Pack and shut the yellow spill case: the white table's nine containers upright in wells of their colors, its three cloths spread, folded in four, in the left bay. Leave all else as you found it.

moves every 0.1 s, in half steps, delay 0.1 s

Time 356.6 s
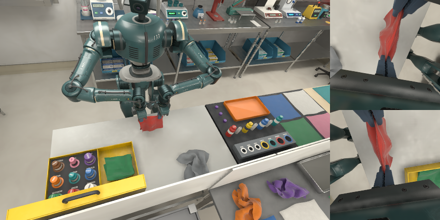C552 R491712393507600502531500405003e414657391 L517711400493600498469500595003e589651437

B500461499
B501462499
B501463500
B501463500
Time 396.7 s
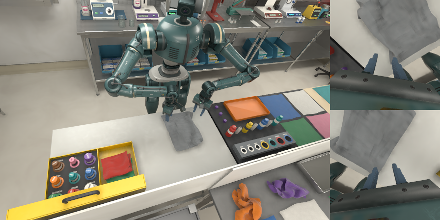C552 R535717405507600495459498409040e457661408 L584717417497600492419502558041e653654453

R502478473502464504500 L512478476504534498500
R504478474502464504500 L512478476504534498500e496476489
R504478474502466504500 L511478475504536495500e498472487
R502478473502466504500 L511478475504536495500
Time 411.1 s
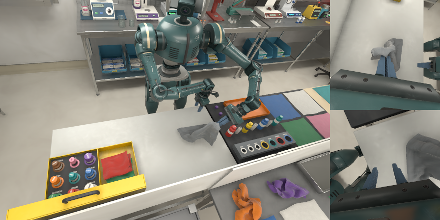C552 R586722433500600500526500403042e515670411 L604697383442580484474500597003e660652462

hold
R492498491 L501512493500500494500
R483496483 L506526484499500486500
R472494474 L508538475498498477500
R465492467 L510548469499498473500
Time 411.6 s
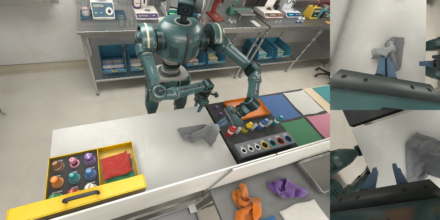C552 R585722432500600500526500403042e513669410 L604698382444581484474501597003e659652460

R463492463 L513554466499498470500
R463492463 L514554465499498470500
R463492463 L516554466499498470500
R463492463 L514556468499498470500
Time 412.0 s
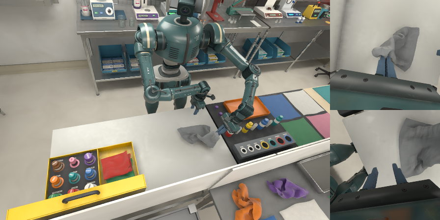C552 R577720424500600500526500403042e504668406 L607710374464592483474507596003e653653453

R463492463 L513558469498498472500
R463492463 L513556469498498475500e460506466
R464492465 L512556471498496477500e458508467
R463492466 L512556471497496479500e456510471
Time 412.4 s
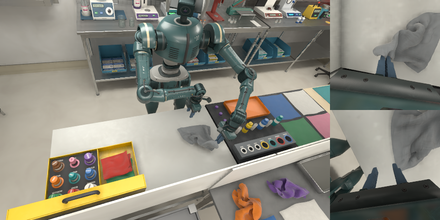C552 R569718416500600500526500403042e495666404 L610723368484597483474512596003e645654445

R462492465 L512558471495498478500e451520474
R464492465 L512554471498498477500e444520476
R474492472 L508542478499498483500
R481496482 L506526484498498487500
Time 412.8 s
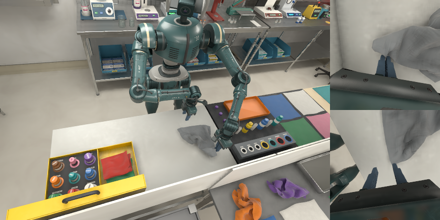C552 R561716408500600500526500403042e486664402 L612735361500598482475518595003e634658439

R491498492 L504514493
hold
hold
hold
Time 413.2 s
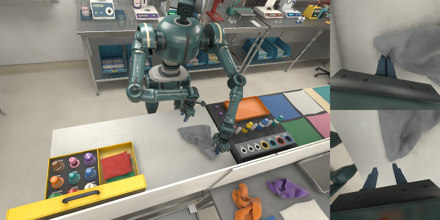C552 R558715406500600500526500403042e484663402 L613739359506598481475520595003e629659438

L500500500500500500517
hold
hold
hold
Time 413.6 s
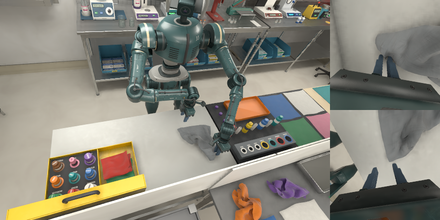C552 R558715406500600500526500403042e484663402 L613739359506598481475520595017e629659438

L499500502500500500516
hold
hold
hold
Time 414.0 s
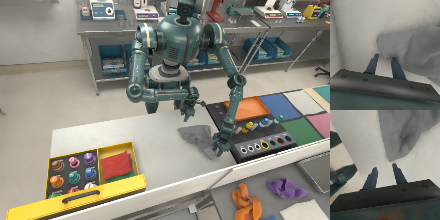C552 R558715406500600500526500403042e484663402 L613739359506598481475520595036e629659438

L501496498500500500506
L501482498
L500462503
L500442513503498503500
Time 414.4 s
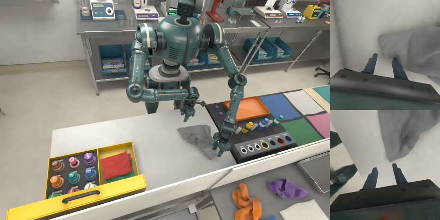C552 R559715406500600500526500403042e484663402 L613736359506598481475520595042e630659438

L496434526507498504500
L490440549513500503500
L484452568520500504500e541470519
L482460579522500505500e540476521
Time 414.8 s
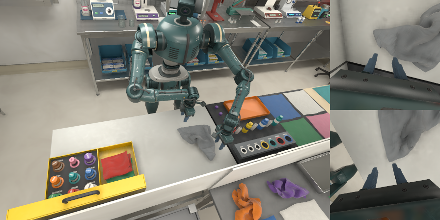C552 R559715406500600500526500403042e484663402 L611723367503599487474513596042e638653440

L481468584522500505500e536480520
L482476587516500503500e539490528
L480486585e543496536
L479494587e540498536
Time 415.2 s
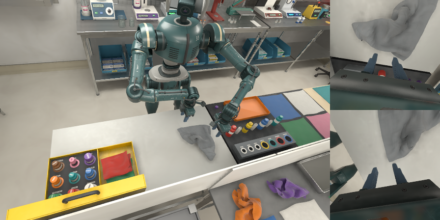C552 R558715406500600500526500403042e484663402 L607717383500600499474501596042e647648445

L479500584
L483502564
L488502542
L496500520
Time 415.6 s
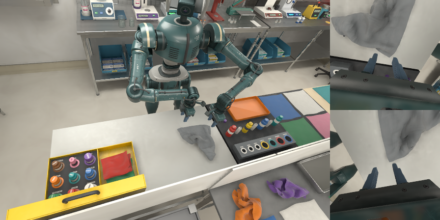C552 R559715406500600500526500403042e484663402 L603716400500600500474500596042e654648452

L499500507
hold
hold
R501508496 L501508498500506500500
R502518488501498498500 L504518501500512500500
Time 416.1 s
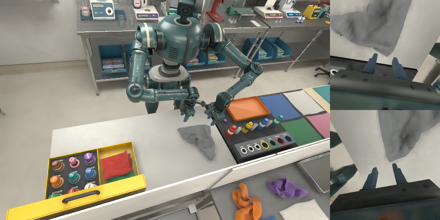C552 R558715406500600500526500403042e484663402 L602716402500600500474500596042e655649453

R501528483501494498500 L506530502500518500500
R501534480500492500500 L507536504499524502500
R502536479498492499500 L509540505500526503500
R502536479498494499500 L510538503502526501500
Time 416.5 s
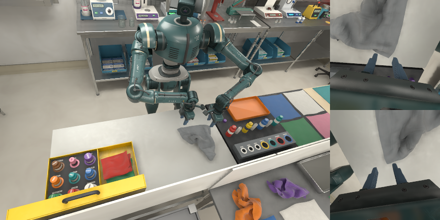C552 R559721402500600501530500404042e484665403 L603722403500600500487500599042e655651454

R501538477500494500500e504504501 L509536502500526500500
R504538477500492500500 L506534502500526500500
R502538479500492500500 L507534504500520500500
R502540486500494500500 L506534502500512500500
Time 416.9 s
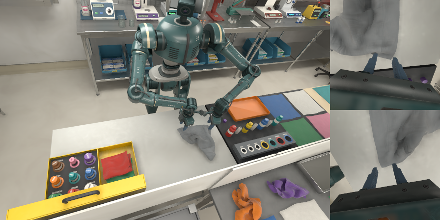C552 R559729397501600500535500406042e485666403 L605730403500600500506500600042e655654455

R501542490 L503536503
R501540496 L500538500
R501532498 L500532500
R500520500 L500520500
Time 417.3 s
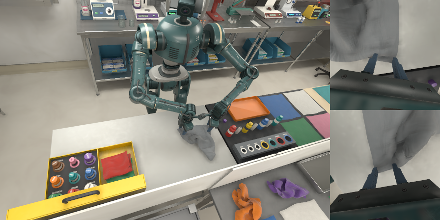C552 R560738395500600500537500407042e486669405 L606738404500600500512500599042e654657455

R499510502 L500508500e498496496
hold
hold
hold
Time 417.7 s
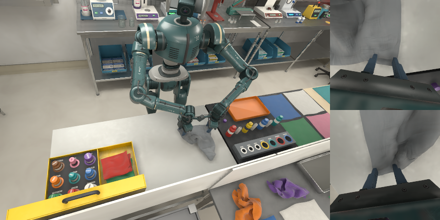C552 R560741395501600500537500407042e487670406 L606741404500600500512500599042e653658455

R500502500 L500502500
R500504500 L500504500
R500506500 L500506500
R500506500 L500506500
R500506500 L500506500
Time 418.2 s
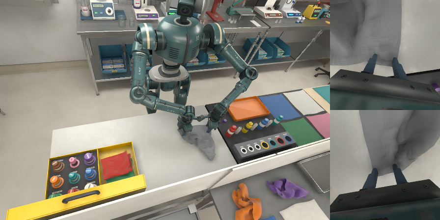C552 R560741395500600500537500407042e487671406 L606741404500600500511500599042e653658455

R500506500 L500506500
R500506500 L500506500
R500508500 L500508500
hold
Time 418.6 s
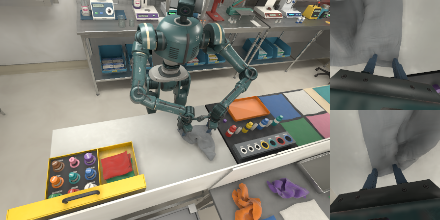C552 R560742395501600500537500407042e487671406 L606742403500600500511500599042e652658455

hold
L499506502
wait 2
R500506500500500500493 L500506500502502501492
hold
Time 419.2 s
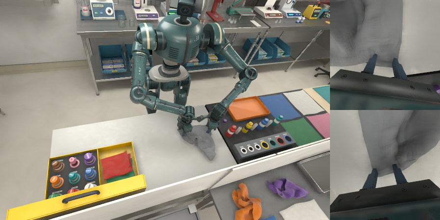C552 R560742395501600500537499407042e487671406 L606742403500600500511500599042e652659455

L500506503
L502506504501500498503
R500506500502500501495 L500506503501500498496
L500506503
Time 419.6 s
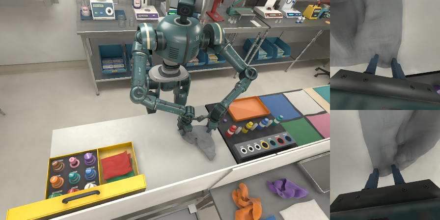C552 R560742395501600500537499407031e487671406 L606742403500600499512501599037e652659455

L502506501502500501500
hold
R500506500500500500495 L502508501500500500494
hold
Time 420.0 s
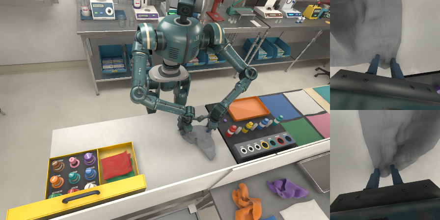C552 R560742395500600500537500407026e487671406 L606742403499600499512501599026e652659455

L502506504
hold
R497506500501500498494 L500506503503500500496
L500508503
hold
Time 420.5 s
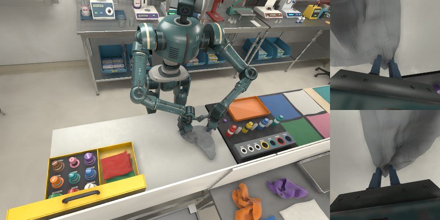C552 R560742395501600500537499407019e487671406 L606742403500600499512501599020e653659455

L502506501
R499508502500500503495 L502506501500500500493
hold
hold
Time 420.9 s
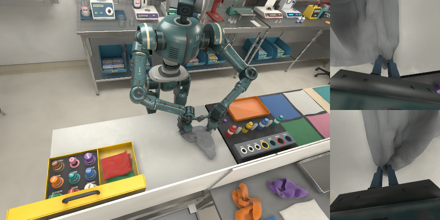C552 R560742395501600500537499407015e487671406 L606742403500600499512501599014e652659455

hold
R498506499500500500494 L502508501503500500494
hold
R498508499502500501497 L500506503500500500497
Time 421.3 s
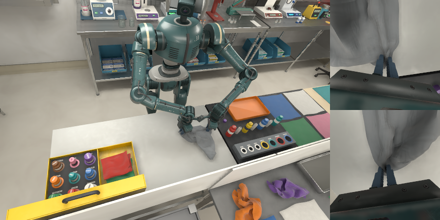C552 R560742395501600499537499407008e487671406 L606742403500600500512500599006e652659455

hold
R499506502500500500497
L502508501
L502508501503500500497
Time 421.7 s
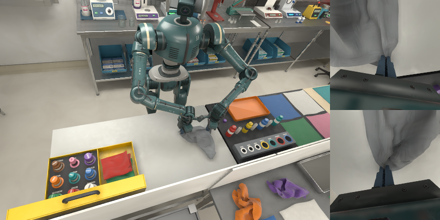C552 R560742395501600500537499407003e487671406 L606742403500600499512501599003e653659455

hold
L502506501500500500500
hold
hold
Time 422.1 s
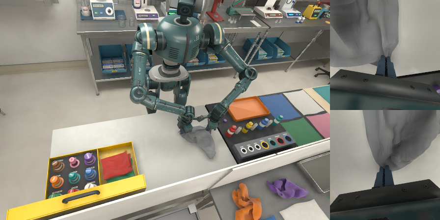C552 R560742395501600499537499407003e487671406 L606742403500600500512500599003e652659455

R498490499502500501500 L502488501
R497472497 L503470500501498498500
R498446487500504500500 L502454494500490500500
R497432479499508502500 L501448490498482499500
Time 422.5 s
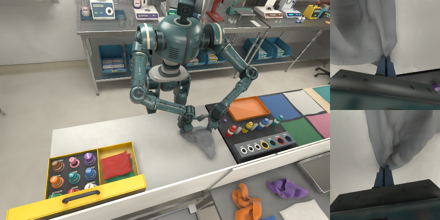C552 R560740395500600500537500407002e487670405 L606740403500600500512500599003e653657455

R498426472497512500500 L500444487496474499500
R499426470496512499500 L500442487496472499500
R497424469496512499500 L502438486496470499500
R496426471496510499500 L501434483496470499500
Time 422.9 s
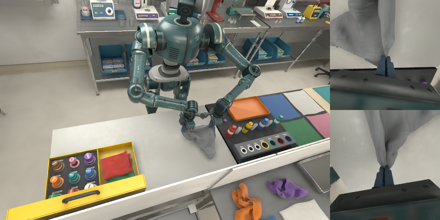C552 R559724389501600498530498405002e485664402 L606727401500600498494502600003e655653455

R496428468494506498500 L500430479496474499500e504468493
R494428466493502499500 L499428473496480499500e499462486
R493428465493500499500 L499424470494490498500
R493428465493500499500 L500422466493498496500
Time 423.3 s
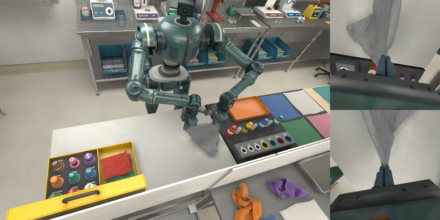C552 R558708383502600493526493404002e484656399 L606712396501600494475506597003e656646454

R494428466493500499500e496456489 L500422463491500498500
R494428466493500499500 L500420463491500498500
R494426466491500498500 L500420463493500496500
R496426465491500498500 L500420466493500496500
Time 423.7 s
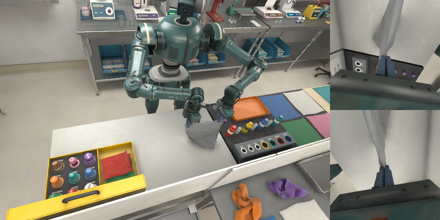C552 R557692375503599488526488404002e483647397 L606694389503599488474512596003e655639451

R494428466493502499500 L500418466491500498500
R496426468492502501500 L502418467490500497500
R497426469490500499500 L503418466490500497500
R499428470491500498500 L503422469490500497500e485460487
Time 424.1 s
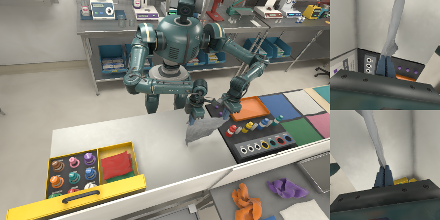C552 R557675368505598482525482405002e483639396 L605677382504598482475518595003e652631447

R498444475493500499500 L502440476493500496500e488464492
R499464483494500500500 L503460484
R499484492 L502482491498500499500
L504494495
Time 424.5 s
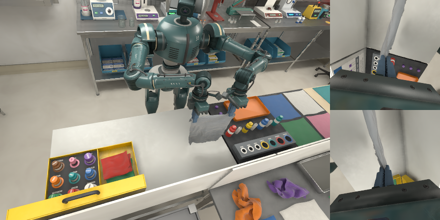C552 R557663364506597477525477406002e485633395 L605663377506597477475524594003e649624445

hold
L503502500
hold
hold
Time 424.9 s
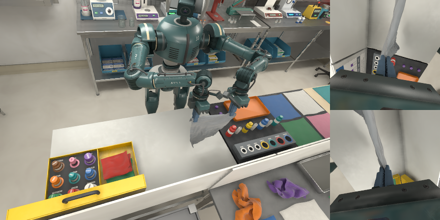C552 R557662363506597477525476406002e485632395 L605662376506597477475524594003e649624445

hold
hold
hold
hold
